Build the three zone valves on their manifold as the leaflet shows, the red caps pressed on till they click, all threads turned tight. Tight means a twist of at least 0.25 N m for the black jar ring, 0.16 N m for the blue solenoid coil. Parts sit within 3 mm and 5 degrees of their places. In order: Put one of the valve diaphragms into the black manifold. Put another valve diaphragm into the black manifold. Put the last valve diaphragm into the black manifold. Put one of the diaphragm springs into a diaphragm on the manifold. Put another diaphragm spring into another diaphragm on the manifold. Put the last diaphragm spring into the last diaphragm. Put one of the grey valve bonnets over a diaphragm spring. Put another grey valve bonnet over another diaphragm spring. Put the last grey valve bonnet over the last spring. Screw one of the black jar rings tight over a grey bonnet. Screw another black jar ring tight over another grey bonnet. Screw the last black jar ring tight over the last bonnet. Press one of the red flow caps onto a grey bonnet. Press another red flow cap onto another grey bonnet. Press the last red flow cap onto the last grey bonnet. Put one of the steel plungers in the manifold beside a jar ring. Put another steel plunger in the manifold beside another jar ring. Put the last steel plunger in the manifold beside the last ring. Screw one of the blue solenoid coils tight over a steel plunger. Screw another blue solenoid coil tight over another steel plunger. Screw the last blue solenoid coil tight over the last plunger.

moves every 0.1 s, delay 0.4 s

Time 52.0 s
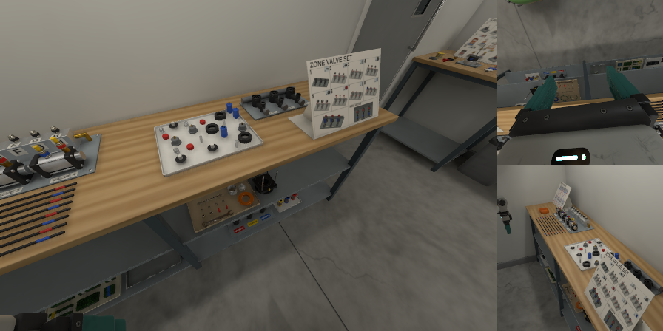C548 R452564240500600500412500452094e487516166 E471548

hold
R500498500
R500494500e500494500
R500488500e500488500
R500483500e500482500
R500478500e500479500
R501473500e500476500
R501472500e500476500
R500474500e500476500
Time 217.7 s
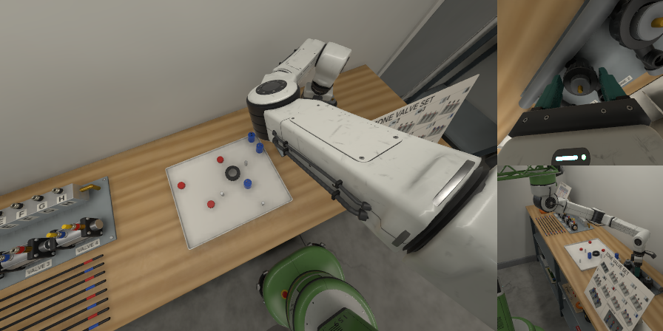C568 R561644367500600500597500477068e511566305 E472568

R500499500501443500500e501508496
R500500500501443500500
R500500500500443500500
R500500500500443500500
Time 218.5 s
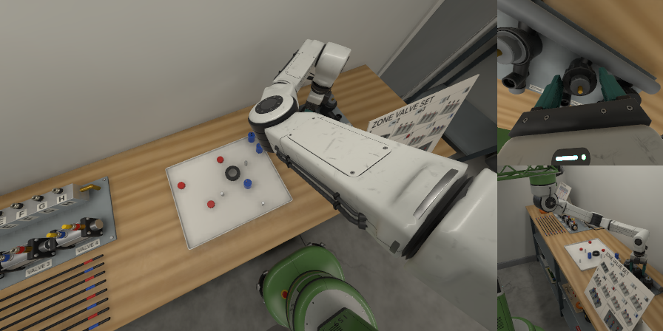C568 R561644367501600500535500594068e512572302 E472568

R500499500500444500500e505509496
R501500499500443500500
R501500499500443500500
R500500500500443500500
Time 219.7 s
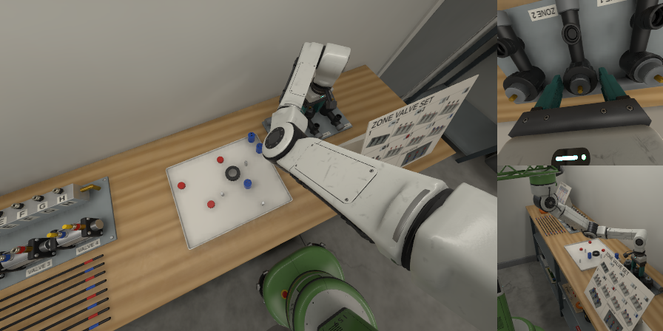C568 R561644367500600500414500449068e521586295 E472568

R501500500500443500500
R500500500501447500500
R499500500500466500500e505504497
hold
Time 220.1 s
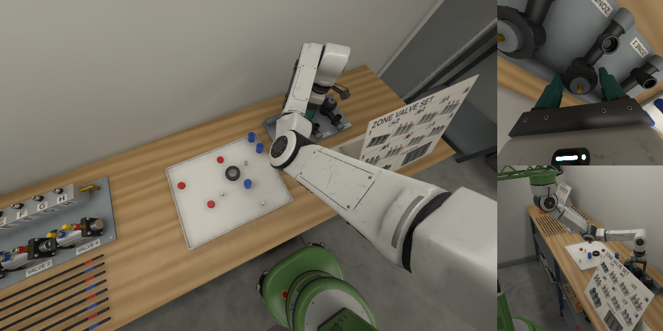C568 R561644368500600500479500402068e525590293 E472568

hold
R501500499500500500495
hold
R500500500500500500495
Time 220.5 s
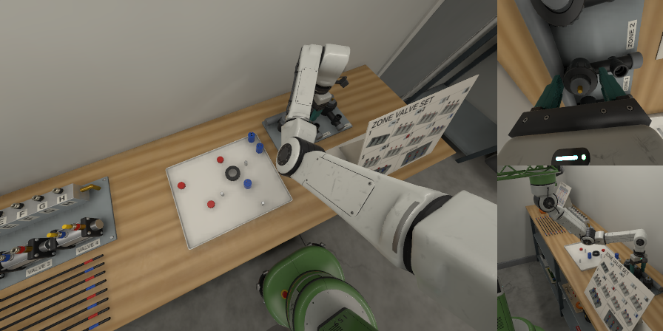C568 R561644368500600500539499408068e530594291 E472568

hold
R500499500500500500495
hold
R500499500500500500495
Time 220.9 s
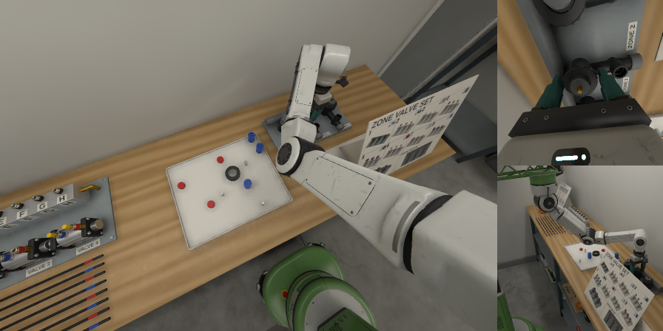C568 R561644367500600500539499408063e529593291 E472568

hold
R500500500500500500495
R500500500501500500495
hold
R500500500500500501495
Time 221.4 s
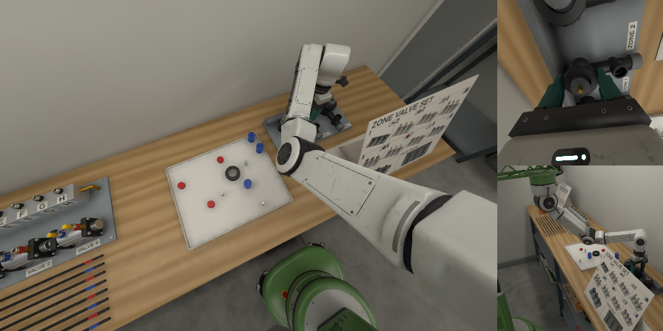C568 R561644367500600499539499408059e529593291 E472568

R500500500500500501504
hold
hold
R500500500500523500500
R500500500500546500500
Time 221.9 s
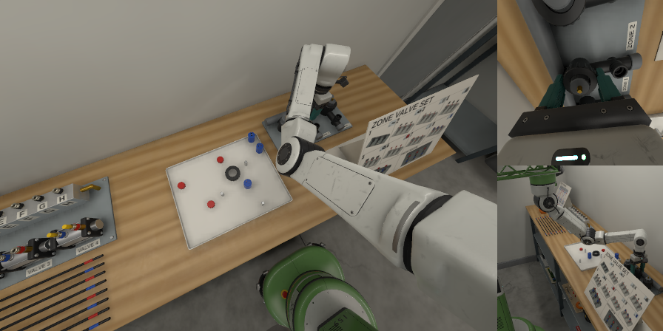C568 R561644367500600499540500408058e529594291 E472568

R500500500500556500500e487491505
R500500501500556500500
R500500501500556500500
R500500501500556500500
R500500501500557500500e488488506
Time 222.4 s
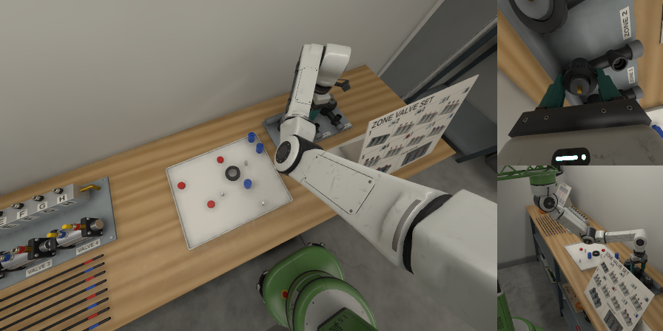C568 R561644367500600500509500400058e528592292 E472568

R500500501500557500500
R500500501500557500500
R500500501500556500500
R500500501500556500500e490487506
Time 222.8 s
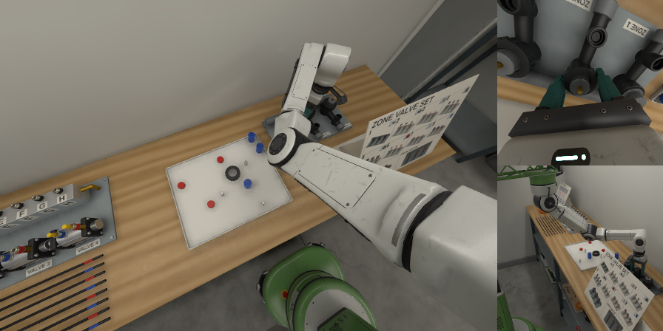C568 R561644367500600500442500419058e523589294 E472568

R500500501500556500500
R500500501500557500500
R500500501500557500500
R500500501500556500500e493488506
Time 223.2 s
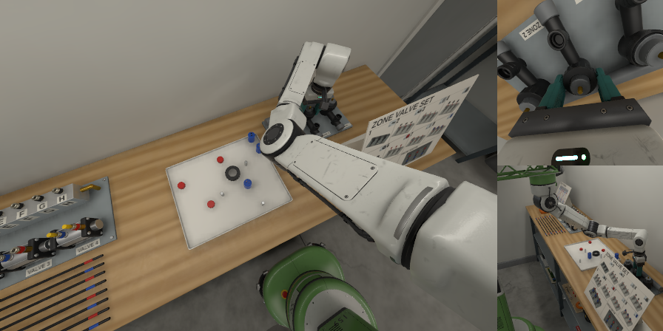C568 R561644367500600500400500497058e519584296 E472568

R500500501500556500500
R500500501500557500500
R500500501500557500500
R500500500500556500500e495487506
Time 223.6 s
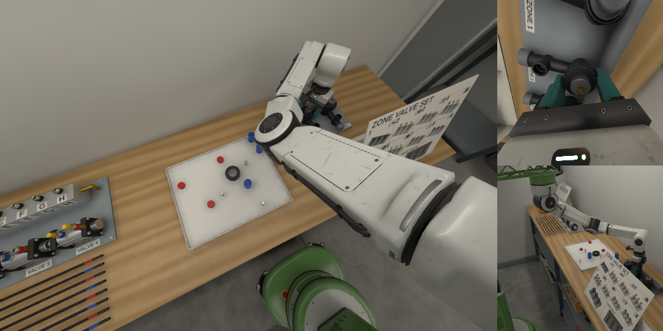C568 R561644367500600500429500571058e516579299 E472568

R500500500500556500500
R500500500500557500500
R500500500500555500500
R500500500500544500500
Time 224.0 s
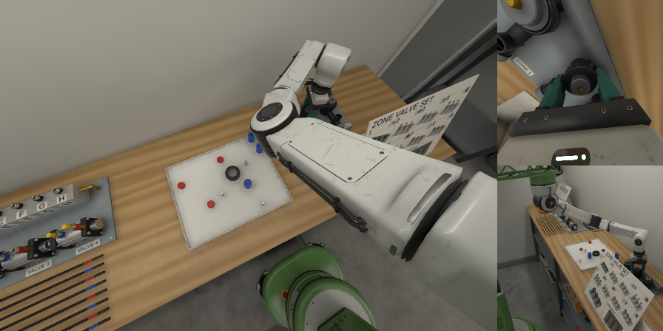C568 R561644367500600500503500600058e514575301 E472568

R500500500500533500500
R500500500500528500500e499493504
R500500500500529500504
R500500500500529500500
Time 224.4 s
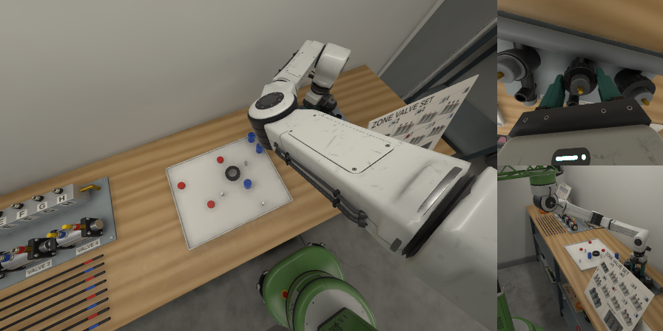C568 R561645367500600500574500567058e512570303 E472568

R500500499500526500500
R500499500500517500500
R500499500
hold
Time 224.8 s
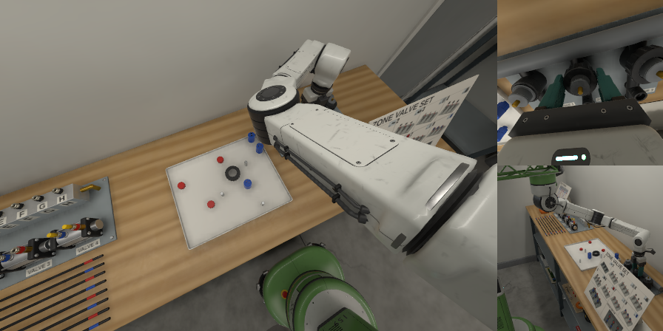C568 R561645368500600500596500529059e512568304 E472568

hold
hold
hold
R500499499500501500511
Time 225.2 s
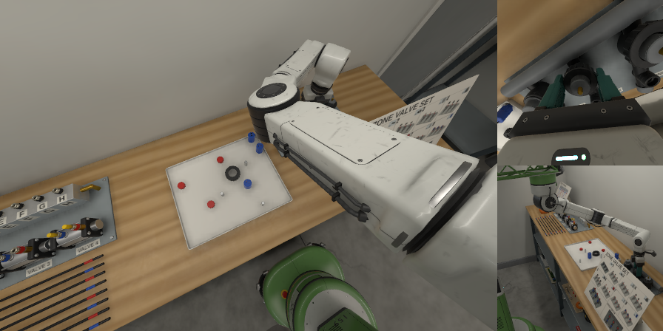C568 R561645368500600500600500506059e511567304 E472568

hold
hold
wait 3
R500490500500500500503
R500472500
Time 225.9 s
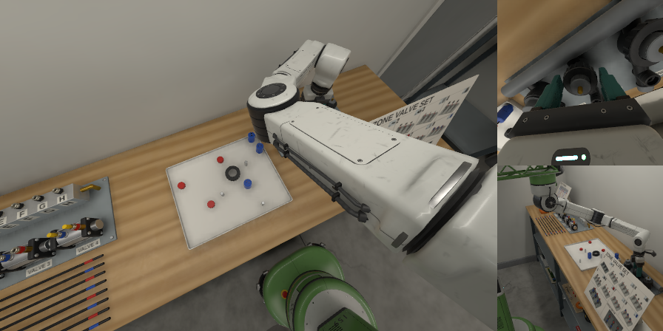C568 R561645367500600500600500505070e511567304 E472568

R493462495500497500500
R481465485500491500500e472486489
R469477474500486500500e463492477
R460489467500483500500
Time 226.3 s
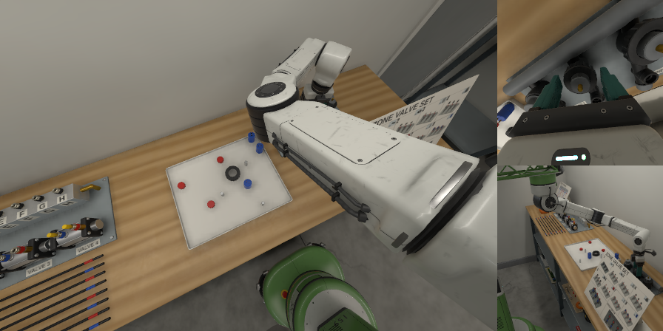C568 R561642367500600500600500505073e511567304 E472568

R456498463499482500500
R455501462499481500500
R455500462499482500500
R454500461499482500500
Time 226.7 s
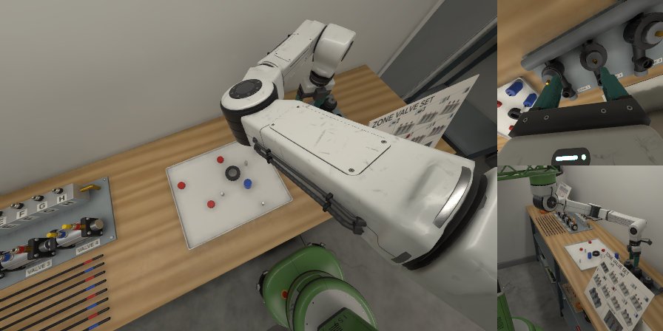C568 R554630362500600501599500516073e500561300 E472568

R454500462500482500500e473502450
R455500462500481500500e476500449
R455500462499482500500
R455500462499482500500
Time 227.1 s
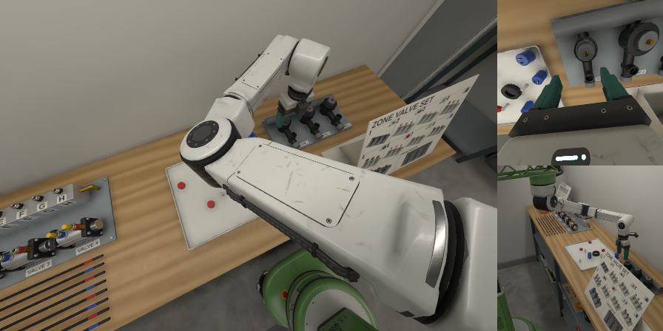C568 R533629345500600500590500544073e485564281 E472568

R454500463499482500500
R454500463500482500500
R454500462500482500500
R455500462499482500500
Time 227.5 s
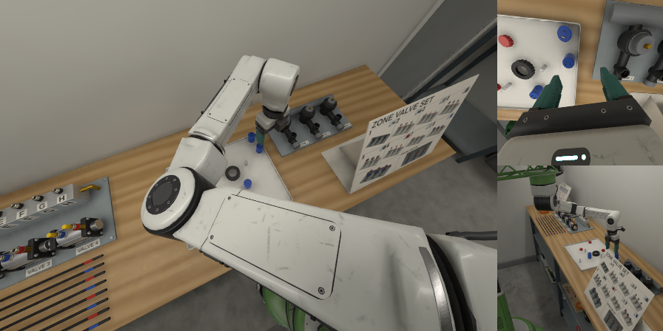C568 R514629329500600500575499566073e474565260 E472568

R460509467499482500500
R468526474499482500500
R480539483500484501500
R491544492500489501500
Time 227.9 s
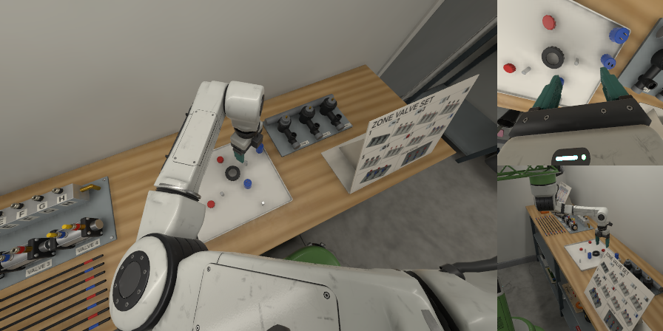C568 R495629313501600501555499584073e470565237 E472568

R498535498500495500500
R500518500500498500500
hold
hold
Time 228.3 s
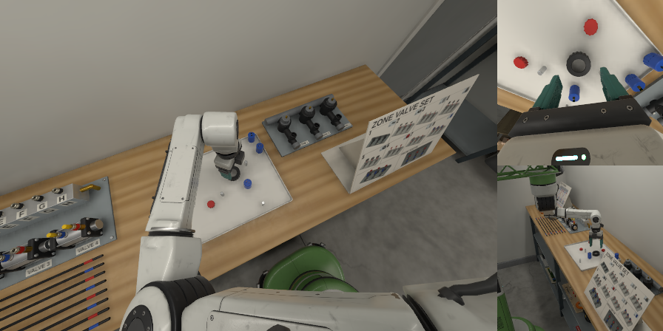C568 R483641304500600500533500594073e473569223 E472568

hold
R500503500500495500500
R499508500500490500500
R500512500500492500500
R500513500500496500500
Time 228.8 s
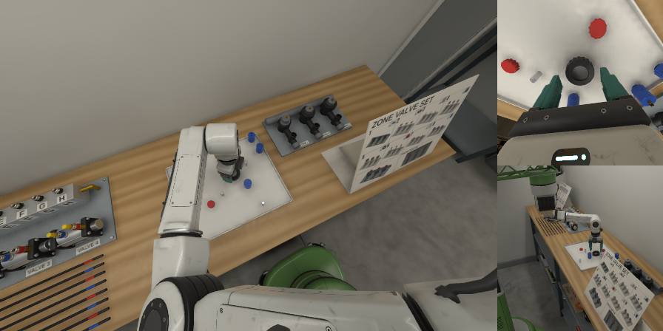C568 R483648304500600500530500595073e475574223 E472568

R500513500
R500511500
R500507500
hold
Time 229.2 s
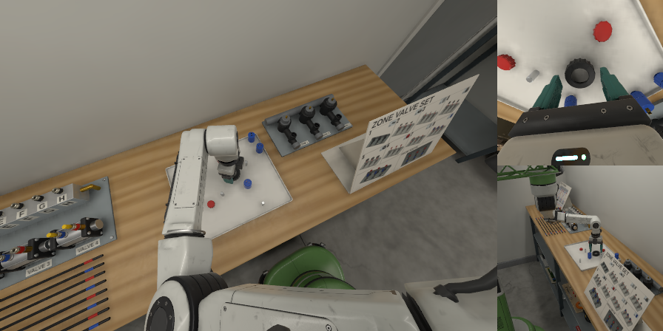C568 R482651304500600500521500598073e477576223 E472568

hold
R500499500500500500460
R500499500500500500460
R500499500500500500460
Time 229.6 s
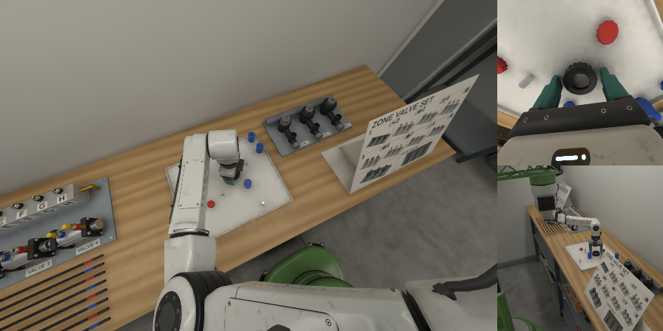C568 R482656304500600500520500598073e478578223 E472568

hold
R500500500500500500460
R500500500500500500460
R501498500500500500490
R501491500500500500490
R500482500500500500490
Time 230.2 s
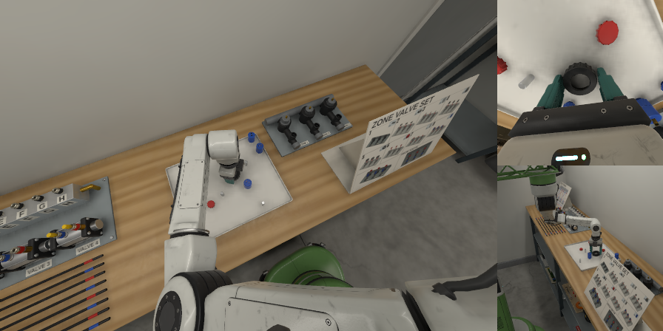C568 R482656304500600500520500598059e478578223 E472568

R499474500
R500470499
R500470499
R500472500
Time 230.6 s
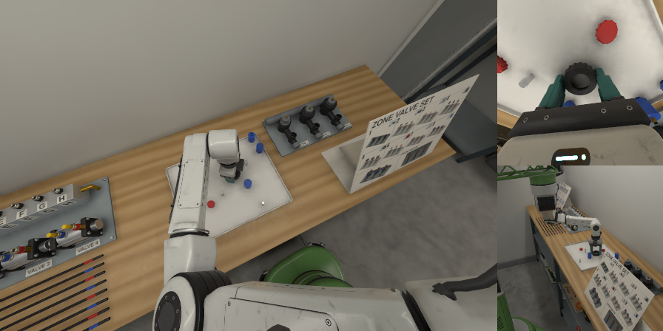C568 R483654304500600500520500598058e478578223 E472568

R500483500
hold
hold
R500500500
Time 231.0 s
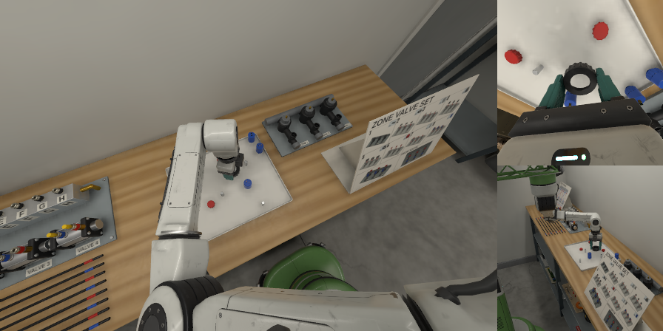C568 R482643304500600500520500598058e475573222 E472568

hold
R505494505500498500500
R514484513500495500500
R523480522500491501500
R529484529500486501500
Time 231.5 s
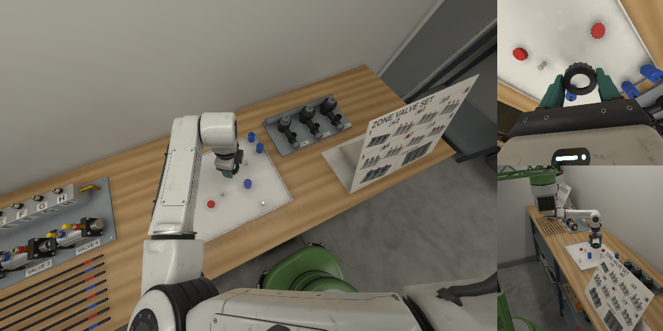C568 R482639304500600500520500598058e474571222 E472568

R533491533500482500500e504508539
R535495534500481500500e507510541
R535497534500481500500e510511541
R534498534500481500500e513511540
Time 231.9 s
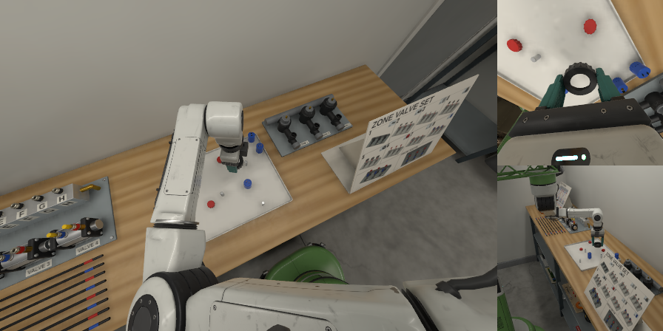C568 R486634307500600500515500599058e473571227 E472568

R534499534501481500500e515510540
R534500534501481500500
R535500534501481500500
R535499533500481500500
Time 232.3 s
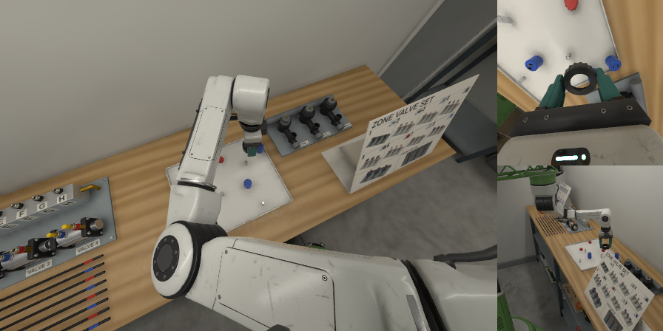C568 R502631322500600500486500599058e476575244 E472568

R534500533500481500500
R534500534501481500500
R533500533501482500500
R531499530501483500500
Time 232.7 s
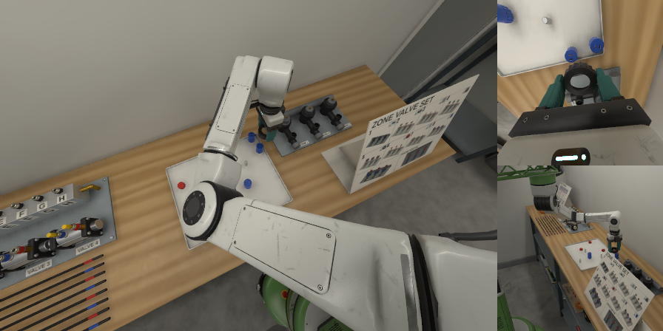C568 R514631335500600500463500593058e483579261 E472568

R523499522501487500500
R512499511
hold
R499499500500500500500
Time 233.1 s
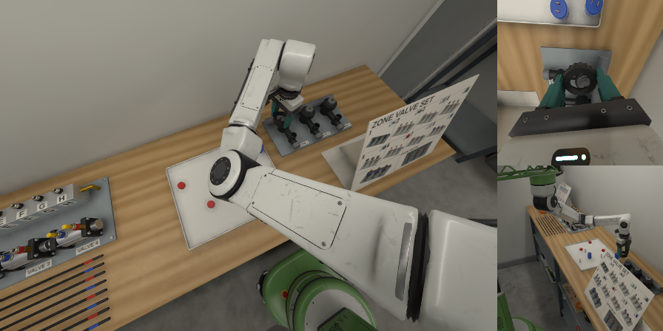C568 R530631350500600500436500577058e494581277 E472568

hold
R500501500
R500507500e499499500
R500513499
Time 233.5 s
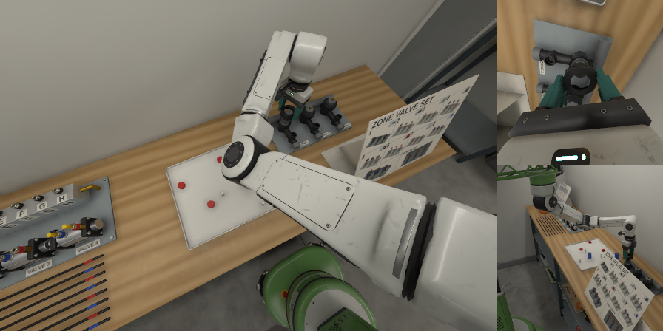C568 R536631356500600500428500569058e498581283 E472568

R499516499
R500516499
R500516500
R500516500
R501512500
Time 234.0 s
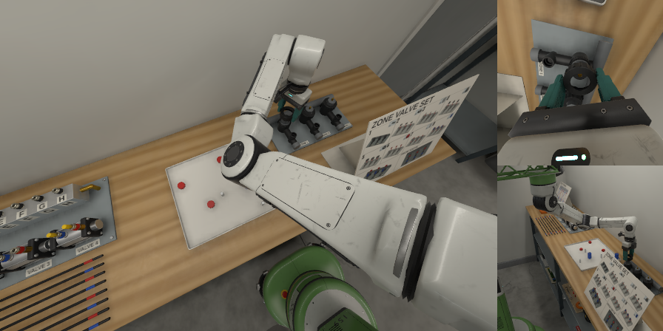C568 R536633356500600500428500569058e498581283 E472568

R501508500
hold
R500502500
hold
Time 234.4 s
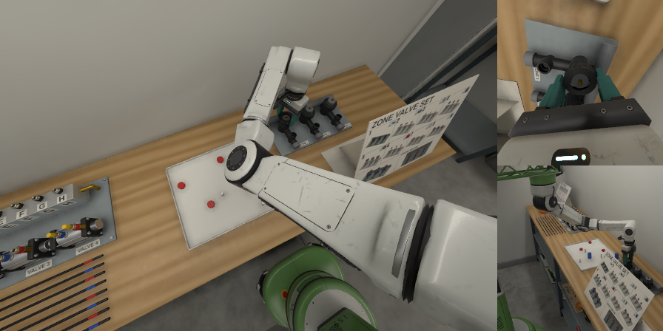C568 R536640356500600500428500569058e500583282 E472568

hold
R500502500500523500500
R500502500500546500500
R500502500500556500500
R500502500500557500500e489483507
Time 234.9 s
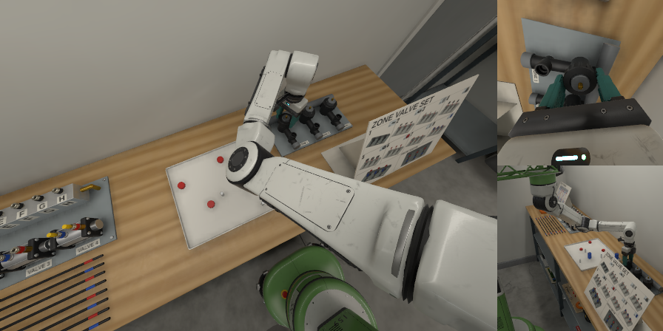C568 R536642356500600500428500569058e500584282 E472568

R500502500500558500500
R500502500500558500500
R500502500500558500500
R500502500500558500500
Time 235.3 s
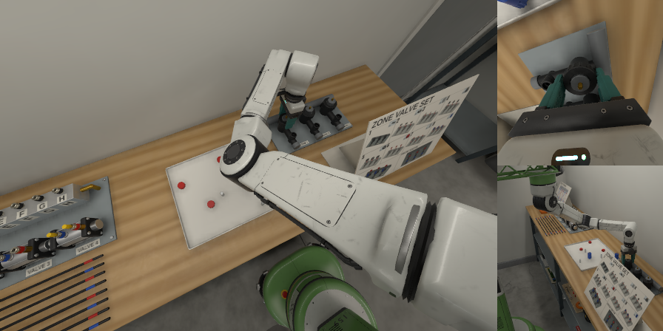C568 R536642356500600500481500598058e498580283 E472568

R500501500500558500500
R500501500500558500500e494484507
R500501500500557500500
R500501499500554500510
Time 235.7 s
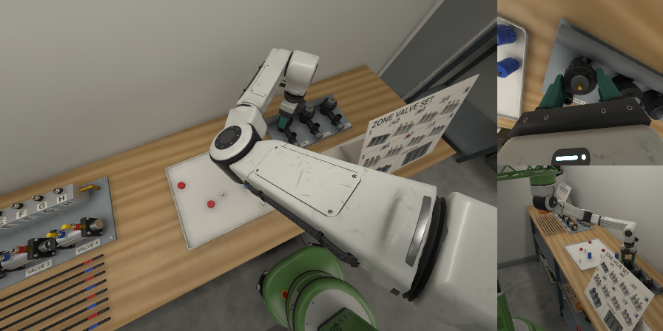C568 R536642356500600500559500580058e494573286 E472568

R500501499500535500500
hold
hold
hold
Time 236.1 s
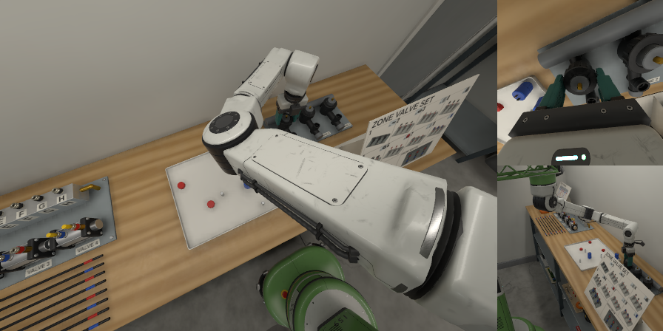C568 R536642356500600500599500512058e492567288 E472568

hold
hold
hold
R500500500500478500500
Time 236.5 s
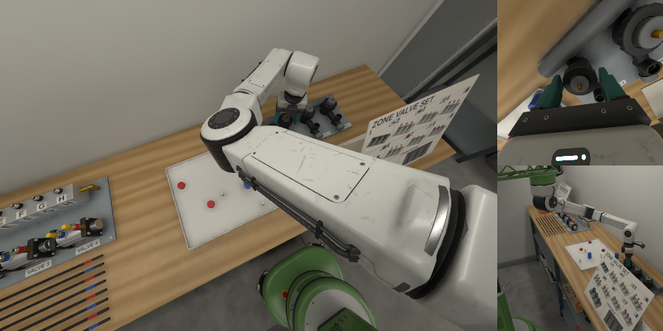C568 R536642356500600500600500491068e491566289 E472568

R500500500500454500500e503508497
R500500500500443500500
R500499500500443500500
R500500500500443500500
R500500500500442500500
R501500500500442500500
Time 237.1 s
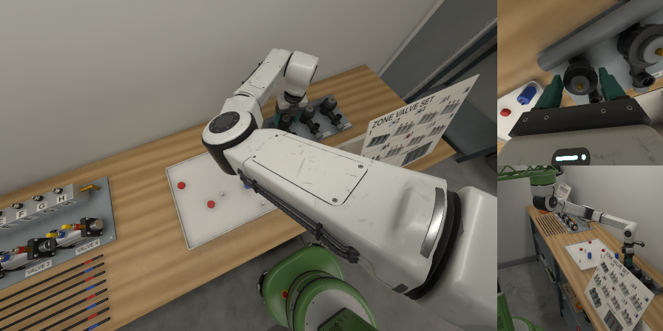C568 R536643356500600500598500522068e492568288 E472568

R500499500500442501500e507512495
R500500500500443501500
R500500500500443500500
R501500500500443500500
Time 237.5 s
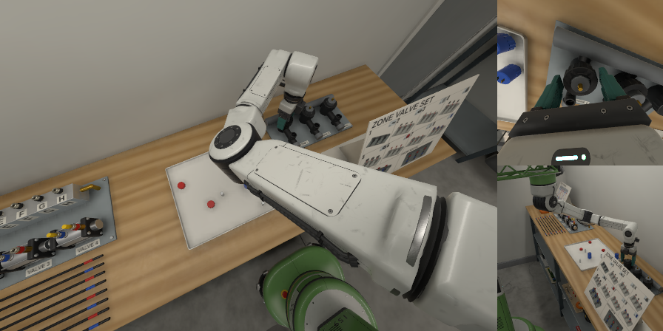C568 R536643356501600500549500587068e494574285 E472568

R500499500500442500500e510514495
R501500500500442500500
R500500500500443500500
R501500499500443500500
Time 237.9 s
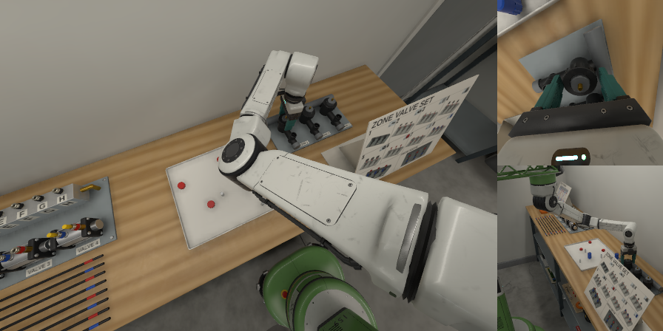C568 R536643356500600500469500595068e498580283 E472568

R500500499500442500500e513514495
R500500500500442500500
R500499500500443500500
R501499500500443500500
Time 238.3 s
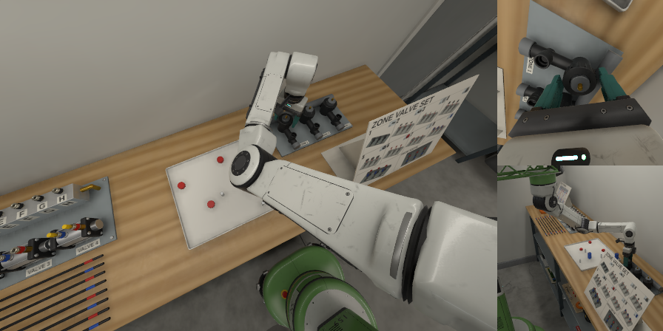C568 R536643356500600500409500541068e503587280 E472568

R500500500500443501500e515512497
R500500500500442501500
R500500500500442500500
R501500500501443500500e516509497
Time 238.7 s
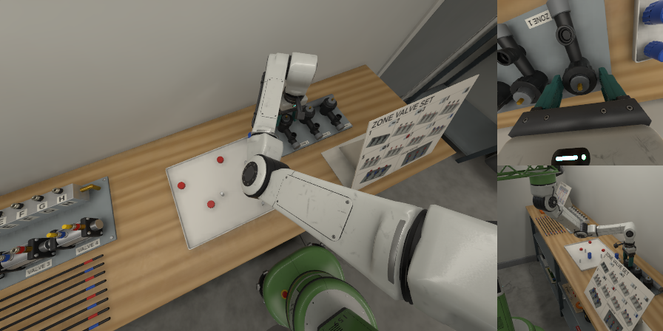C568 R536643356501600500408500460068e509593278 E472568

R500500500500443500500
R500499500500443500500
R500500500500442500500
R500500500500442501500e513507498
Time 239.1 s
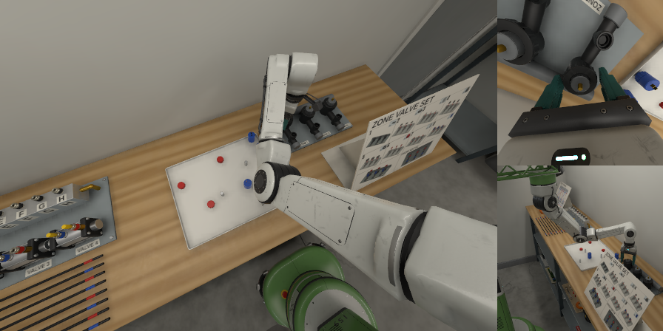C568 R536642356500600500468500405068e516598277 E472568

R501500500500447500500
R500499500501466500500
hold
R500499500500498501500
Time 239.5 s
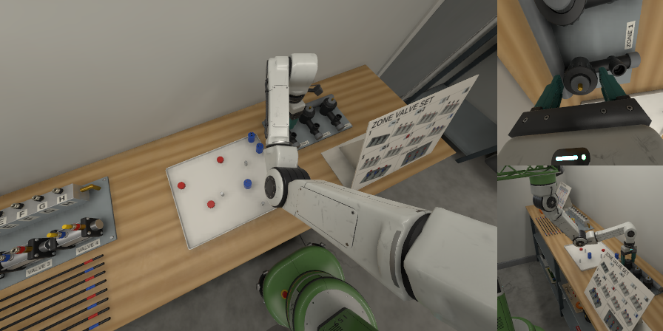C568 R536643356500600500549499413068e523601276 E472568

R500500500500500500460
R500500500500500500460
R500500499500500500460
hold
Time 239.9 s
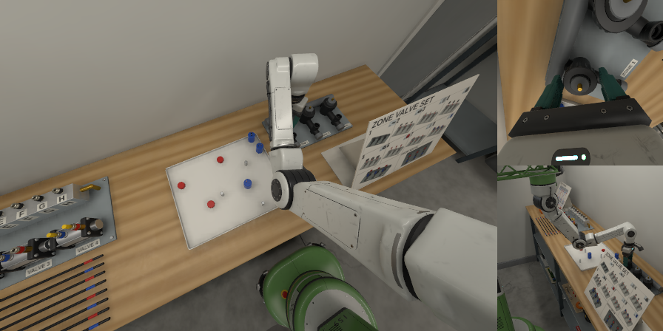C568 R536643356500600500585500448068e526603275 E472568

hold
R500499500500500500460
R500499500500500500490
R500499500500500500490
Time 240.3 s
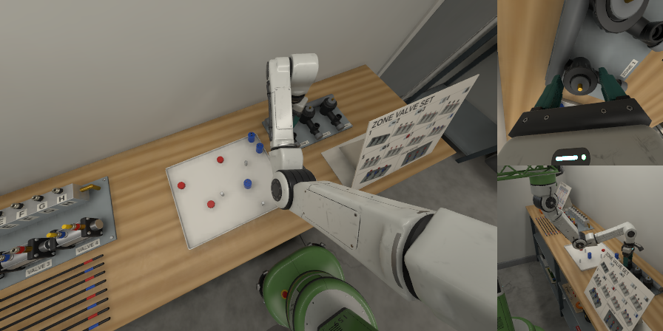C568 R536643356500600500585500448068e526603275 E472568

R500499500500500500490
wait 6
R500499500500523500500
R500500500500547500500
R500500500500557500500e483492502
R500500500500557500500
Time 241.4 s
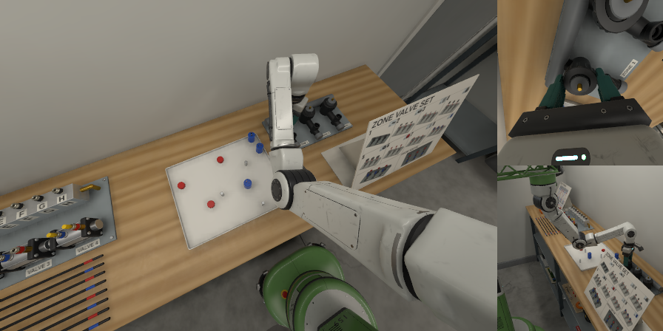C568 R536643356500600500585500448058e526603275 E472568

R500500500499558500500
R500500500499558500500
R500500500500557500500e483489504
R500500500500557501500
